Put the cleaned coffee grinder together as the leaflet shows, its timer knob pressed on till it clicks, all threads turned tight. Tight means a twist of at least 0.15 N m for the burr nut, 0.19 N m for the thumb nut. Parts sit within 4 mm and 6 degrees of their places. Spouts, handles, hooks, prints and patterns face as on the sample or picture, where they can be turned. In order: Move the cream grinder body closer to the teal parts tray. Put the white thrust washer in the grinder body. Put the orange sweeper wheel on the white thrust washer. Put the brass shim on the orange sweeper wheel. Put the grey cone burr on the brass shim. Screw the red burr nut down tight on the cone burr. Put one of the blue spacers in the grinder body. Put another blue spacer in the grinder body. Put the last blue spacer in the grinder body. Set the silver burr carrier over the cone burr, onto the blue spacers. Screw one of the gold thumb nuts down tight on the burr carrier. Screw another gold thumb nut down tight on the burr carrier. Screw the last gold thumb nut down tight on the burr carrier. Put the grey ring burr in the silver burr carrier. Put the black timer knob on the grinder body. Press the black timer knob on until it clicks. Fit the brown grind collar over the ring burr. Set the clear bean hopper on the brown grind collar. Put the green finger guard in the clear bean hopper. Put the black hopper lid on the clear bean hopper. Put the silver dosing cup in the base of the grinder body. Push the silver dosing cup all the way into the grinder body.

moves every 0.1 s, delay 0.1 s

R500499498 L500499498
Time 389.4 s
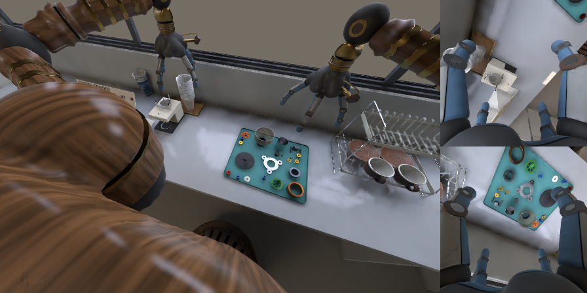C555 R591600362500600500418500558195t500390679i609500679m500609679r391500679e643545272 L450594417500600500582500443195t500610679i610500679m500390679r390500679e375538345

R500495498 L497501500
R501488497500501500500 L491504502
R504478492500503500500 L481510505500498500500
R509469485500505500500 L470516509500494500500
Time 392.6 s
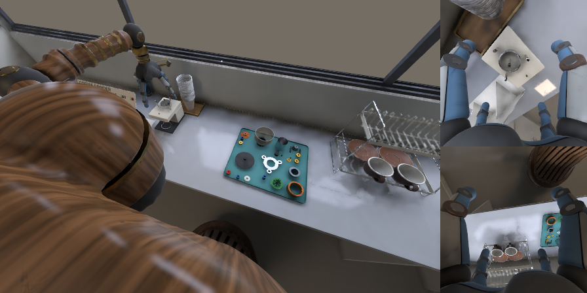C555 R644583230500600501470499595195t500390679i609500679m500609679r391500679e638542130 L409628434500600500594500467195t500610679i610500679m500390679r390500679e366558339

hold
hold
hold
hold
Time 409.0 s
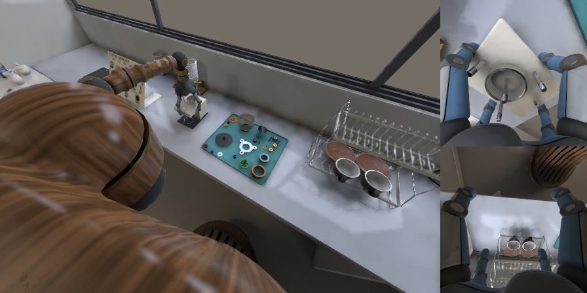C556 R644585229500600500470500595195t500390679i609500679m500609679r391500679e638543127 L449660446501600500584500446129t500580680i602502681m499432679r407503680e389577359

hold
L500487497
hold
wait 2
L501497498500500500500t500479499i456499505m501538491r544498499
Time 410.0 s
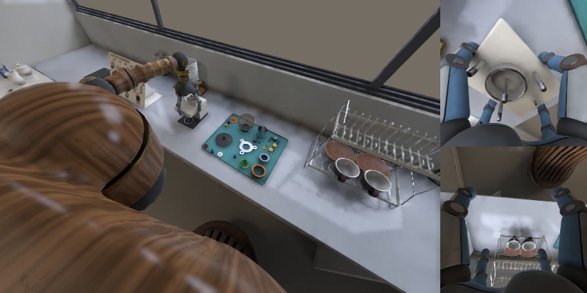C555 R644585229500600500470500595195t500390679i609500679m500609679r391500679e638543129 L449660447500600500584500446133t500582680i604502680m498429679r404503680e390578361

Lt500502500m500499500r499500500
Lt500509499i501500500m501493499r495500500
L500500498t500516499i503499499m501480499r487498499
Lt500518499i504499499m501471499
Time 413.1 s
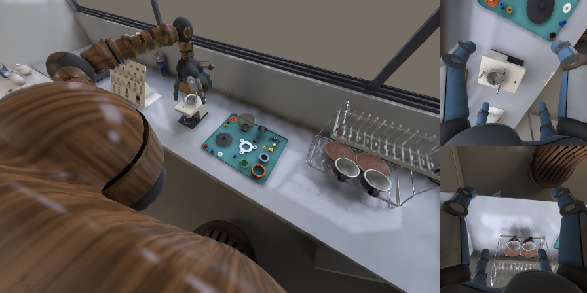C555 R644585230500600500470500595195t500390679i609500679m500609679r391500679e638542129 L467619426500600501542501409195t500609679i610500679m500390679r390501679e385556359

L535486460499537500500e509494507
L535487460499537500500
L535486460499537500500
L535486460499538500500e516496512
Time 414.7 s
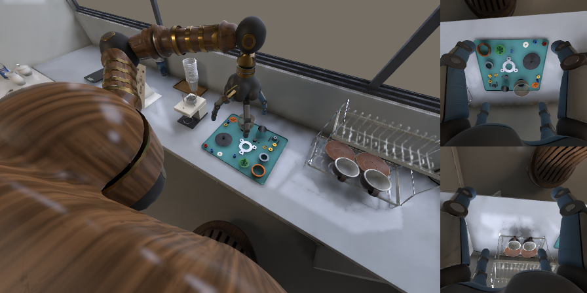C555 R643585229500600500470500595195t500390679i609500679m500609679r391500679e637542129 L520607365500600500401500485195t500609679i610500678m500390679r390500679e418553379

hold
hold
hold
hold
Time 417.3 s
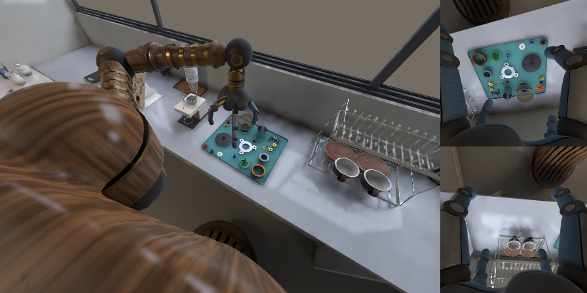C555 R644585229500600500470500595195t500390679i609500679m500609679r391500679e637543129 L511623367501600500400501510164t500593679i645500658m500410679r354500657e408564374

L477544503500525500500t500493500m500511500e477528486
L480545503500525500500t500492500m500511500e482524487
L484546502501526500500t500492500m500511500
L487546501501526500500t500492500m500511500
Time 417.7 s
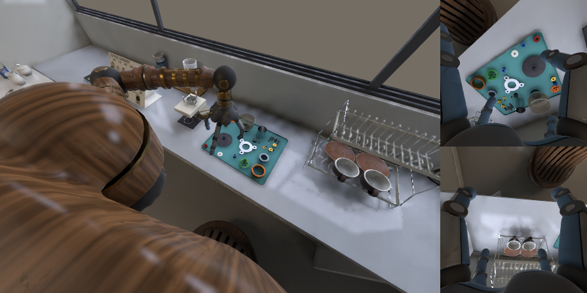C555 R644585230500600500470500595195t500390679i609500679m500609679r391500679e637542129 L503643368501600500412501548140t500584679i646500658m500424679r354500657e398575368

L490546501501525500500t500492500m500512500
L492546500501523500500t500492500m500512500e497516494
L495540500501516500500t500492500m500512500
L497531500501508500500t500492500m500512500
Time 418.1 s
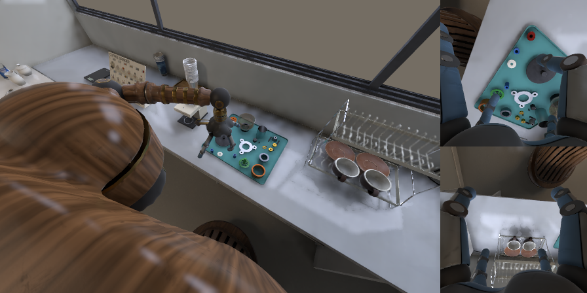C555 R644585230500600500470500595195t500390679i609500679m500609679r391500679e637542129 L500663369500600500433500574116t500573679i646500658m500438679r354500657e396583365

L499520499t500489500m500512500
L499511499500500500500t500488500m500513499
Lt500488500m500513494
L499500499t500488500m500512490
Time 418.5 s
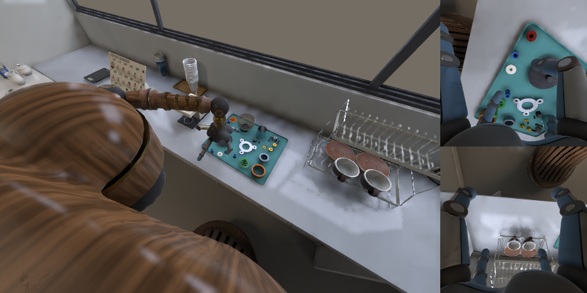C555 R644585230500600500470500595195t500390679i609500679m500609679r391500679e637542129 L500669369500600500435500576085t500559679i646500658m500454677r354500657e396587364

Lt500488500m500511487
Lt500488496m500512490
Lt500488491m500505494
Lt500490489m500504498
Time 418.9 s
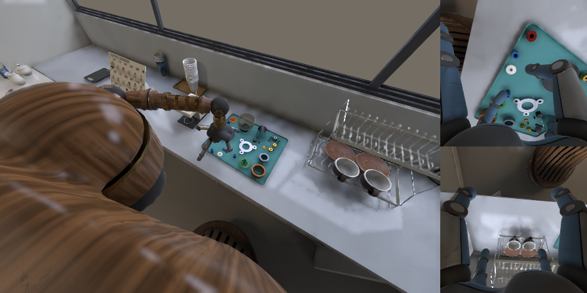C555 R644585230500600500470500595195t500390679i609500679m500609679r391500679e637542129 L500669369500600500435500576055t500543674i646500658m500468664r354500657e396587364

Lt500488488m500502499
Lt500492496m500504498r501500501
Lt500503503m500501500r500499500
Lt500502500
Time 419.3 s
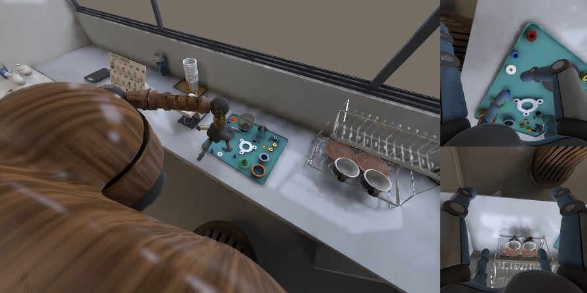C555 R644585230500600500470500595195t500390679i609500679m500609679r391500679e637542129 L500669369500600500435500576043t500533667i646500658m500471662r354500658e396587364

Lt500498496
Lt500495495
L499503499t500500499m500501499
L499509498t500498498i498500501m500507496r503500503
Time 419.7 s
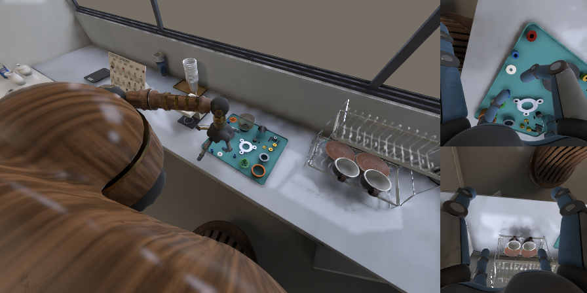C555 R644585230500600500470500595195t500390679i609500679m500609679r391500679e637542129 L500670369500600500435500576042t500532663i646500658m500470663r354500657e396587364

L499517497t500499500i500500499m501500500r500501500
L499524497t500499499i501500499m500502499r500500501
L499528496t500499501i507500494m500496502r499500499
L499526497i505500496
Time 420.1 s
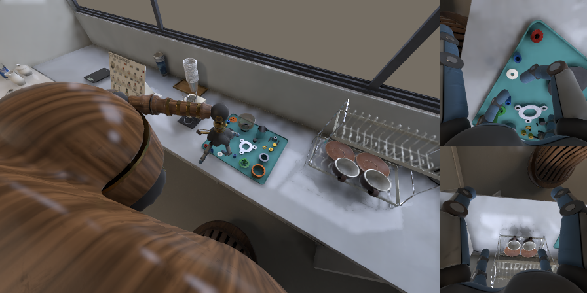C555 R644585230500600500470500595195t500390679i609500679m500609679r391500679e637542129 L500680367500600500435500576038t500531662i643500661m500473661r355500658e397593363

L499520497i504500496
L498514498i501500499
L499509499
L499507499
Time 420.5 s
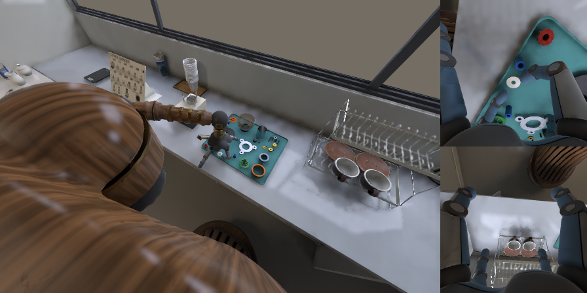C555 R644585230500600500470500595195t500390679i609500679m500609679r391500679e637542129 L499687367500600500435500576040t500530663i646500657m500470663r355500658e397597362

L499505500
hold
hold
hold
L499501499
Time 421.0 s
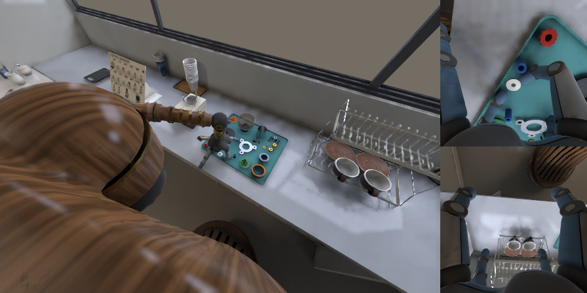C555 R644585230500600500470500595195t500390679i609500679m500609679r391500679e637542129 L499689367500600500435500576040t500530663i646500657m500470663r354500658e397597361

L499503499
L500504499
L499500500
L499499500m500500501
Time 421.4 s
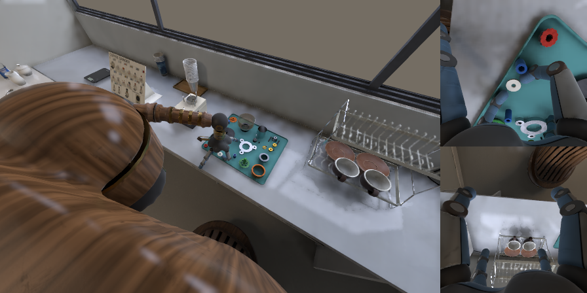C555 R644585230500600500470500595195t500390679i609500679m500609679r391500679e637542130 L499689367500600500435500576040t500530663i646500657m500470663r354500658e397598361

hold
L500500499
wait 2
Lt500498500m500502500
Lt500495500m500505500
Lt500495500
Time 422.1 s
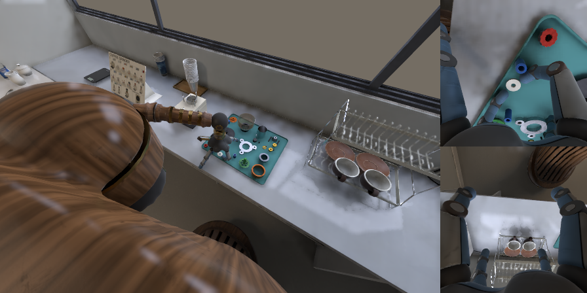C555 R644585230500600500470500595195t500390679i609500679m500609679r391500679e637542130 L500689367500600500435500576038t500529663i646500657m500471663r354500658e397598361

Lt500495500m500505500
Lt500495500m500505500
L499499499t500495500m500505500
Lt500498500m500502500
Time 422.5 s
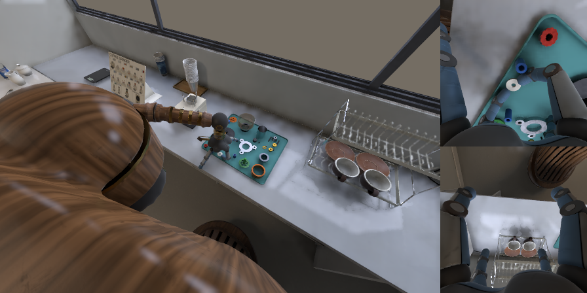C555 R644585230500600500470500595195t500390679i609500679m500609679r391500679e637542130 L500689367500600500435500576026t500522663i646500657m500477663r354500658e397598361

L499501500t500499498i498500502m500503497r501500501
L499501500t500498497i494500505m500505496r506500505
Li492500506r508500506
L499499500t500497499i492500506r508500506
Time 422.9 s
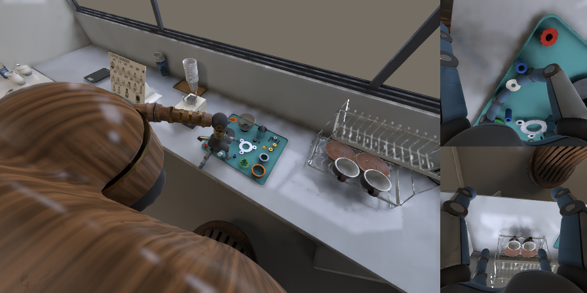C555 R644585230500600500470500595195t500390679i609500679m500609679r391500679e637542130 L500689367500600500435500576025t500522662i642500661m500478662r358500661e397598361

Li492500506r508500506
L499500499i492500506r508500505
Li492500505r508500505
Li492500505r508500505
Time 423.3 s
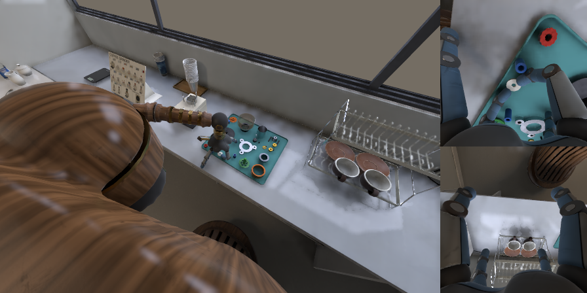C555 R644585230500600500470500595195t500390679i609500679m500609679r391500679e637542130 L500689367501600500435500576023t500521662i632500668m500478662r365500666e397598361

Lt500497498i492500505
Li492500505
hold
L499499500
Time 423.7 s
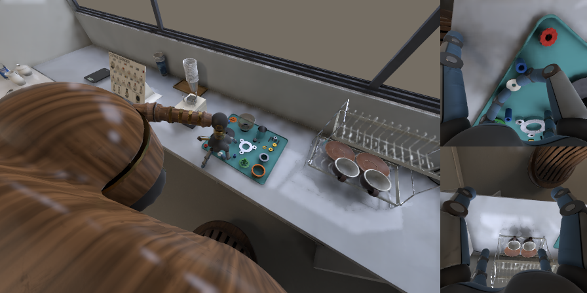C555 R644585230500600500470500595195t500390679i609500679m500609679r391500679e637542130 L499689367500600500435500576023t500521662i629500670m500478662r366500667e397597361

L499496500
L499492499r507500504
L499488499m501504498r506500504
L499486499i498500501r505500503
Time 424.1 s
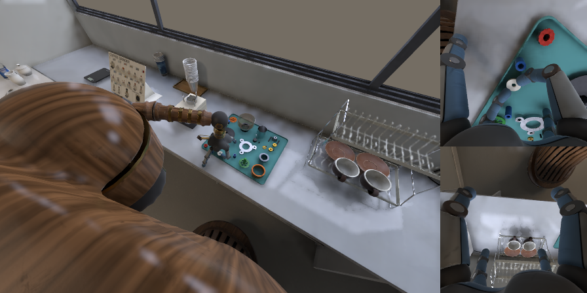C555 R644585230500600500470500595195t500390679i609500679m500609679r391500679e637542129 L499685367500600500435500576023t500521662i623500674m500478662r374500671e397596362

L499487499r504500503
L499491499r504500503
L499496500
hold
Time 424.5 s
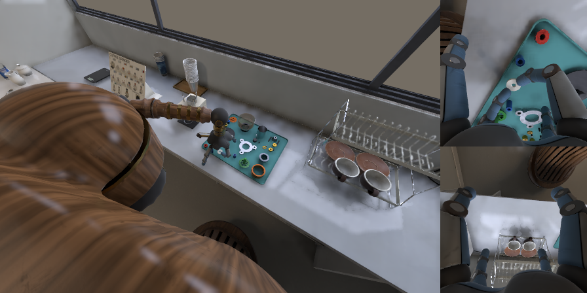C555 R644585230500600500470500595195t500390679i609500679m500609679r391500679e637542130 L499681367500600500435500576023t500521662i622500674m500478662r378500674e396594362

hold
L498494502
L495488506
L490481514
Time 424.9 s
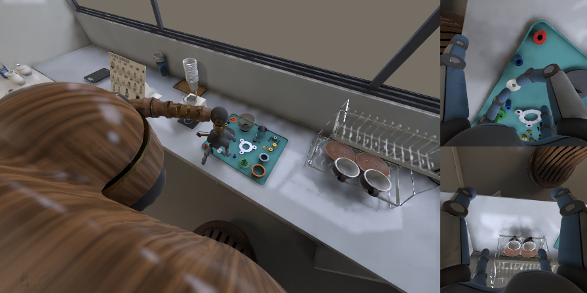C555 R644585230500600500470500595195t500390679i609500679m500609679r391500679e637542129 L498679368500600500435500576023t500521662i622500674m500478662r379500675e395592362

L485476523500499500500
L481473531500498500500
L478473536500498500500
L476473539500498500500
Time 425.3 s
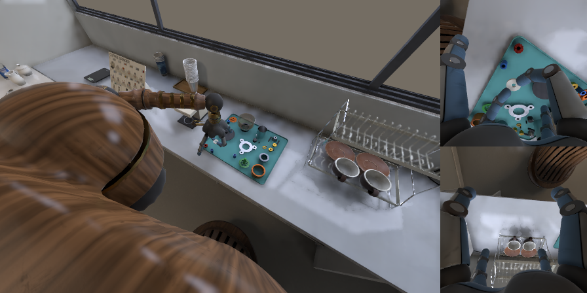C555 R644585230500600500470500595195t500390679i609500679m500609679r391500679e637542129 L491668381500600500433500574023t500521662i622500674m500478662r379500675e389583360

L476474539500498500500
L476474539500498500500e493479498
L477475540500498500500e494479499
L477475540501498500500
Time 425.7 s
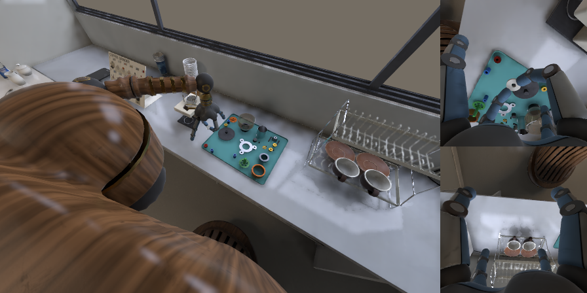C555 R644584230500600500470500595195t500390679i609500679m500609679r391500679e638542129 L481656399501600499431501573023t500521662i622500674m500478662r379500675e385574359

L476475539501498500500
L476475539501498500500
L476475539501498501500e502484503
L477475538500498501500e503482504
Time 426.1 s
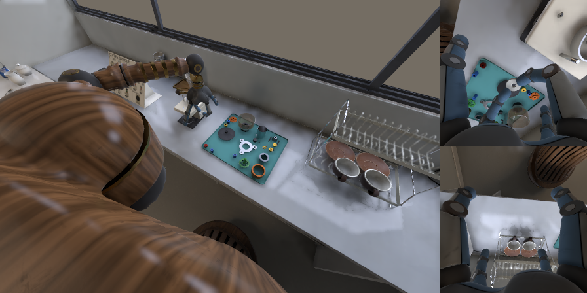C555 R644585230500600500470500595195t500390679i609500679m500609679r391500679e638542129 L470645417500600500429500570023t500521662i622500674m500478662r379500675e384568358

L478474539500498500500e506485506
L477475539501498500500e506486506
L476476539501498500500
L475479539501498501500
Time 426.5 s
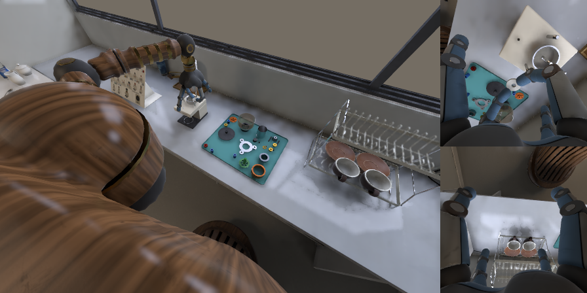C555 R644584230500600500470500595195t500390679i609500679m500609679r391500679e637542129 L460634435501600499427501568023t500521662i622500674m500478662r379500675e387561360

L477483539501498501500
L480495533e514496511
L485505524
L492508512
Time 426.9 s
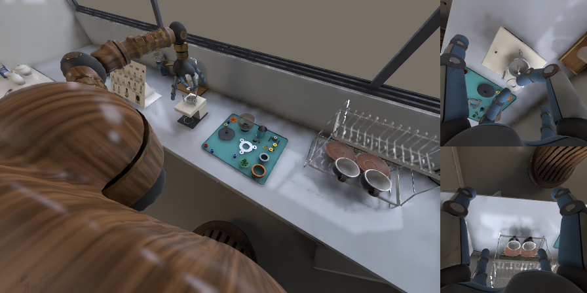C555 R644585229500600500470500595195t500390679i609500679m500609679r391500679e637542129 L451632450501600499426501567023t500521662i622500674m500478662r379500675e392560364

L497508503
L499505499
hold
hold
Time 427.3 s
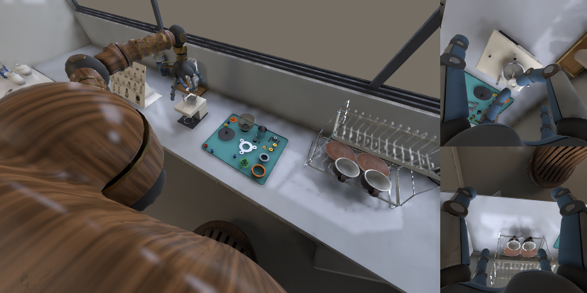C555 R644585229500600500470500595195t500390679i609500679m500609679r391500679e637542129 L451634451500600500426500567023t500521662i622500674m500478662r379500675e392562364

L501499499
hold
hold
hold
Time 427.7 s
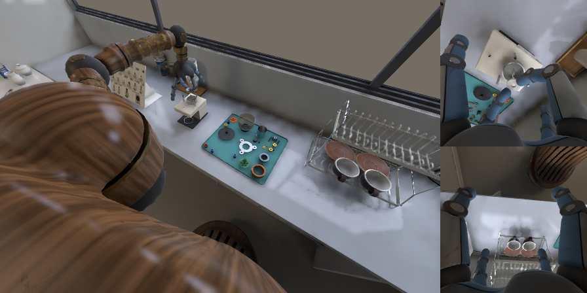C555 R644585229500600500470500595195t500390679i609500679m500609679r391500679e637542129 L451634451500600500426500567023t500521662i622500674m500478662r379500675e392562365

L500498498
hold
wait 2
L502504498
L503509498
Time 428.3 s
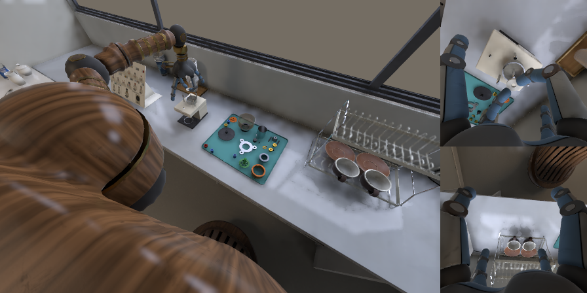C555 R644585229500600500470500595195t500390679i609500679m500609679r391500679e637542129 L451634451500600500426500567023t500521662i622500674m500478662r379500675e392562365

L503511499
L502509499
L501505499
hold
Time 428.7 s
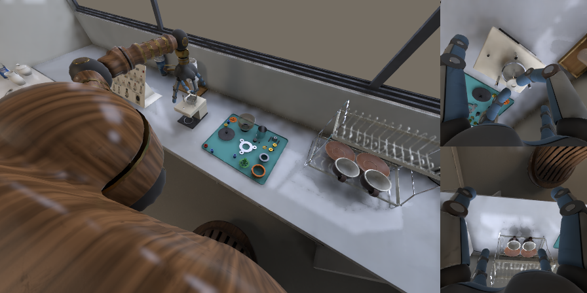C555 R644585229500600500470500595195t500390679i609500679m500609679r391500679e637542129 L452639451500600500426500567023t500521662i622500674m500478662r379500675e393565365

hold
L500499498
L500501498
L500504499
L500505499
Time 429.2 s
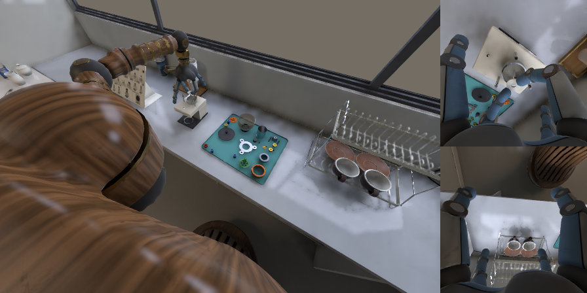C555 R644585229500600500470500595195t500390679i609500679m500609679r391500679e637542129 L452640451500600500426500567023t500521662i622500674m500478662r379500675e393565365

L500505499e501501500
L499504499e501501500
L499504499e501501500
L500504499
